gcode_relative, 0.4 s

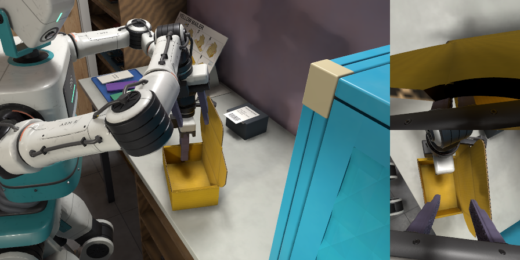R 452 -49 254, 24 17 -95, 94 -27 19, 60. L 451 83 29, 0 0 -100, 0 -100 0, 9. Base. Camera 285 -853 780, 17 81 -56, 98 -19 2

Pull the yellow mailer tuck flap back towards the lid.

T1 G91 G1 X51.1 Y-10.0 Z9.2 A-9.8 B8.2 C11.4 S60.3
T2 G91 G1 X0.0 Y0.0 Z0.0 A0.0 B0.0 C0.0 S0.0
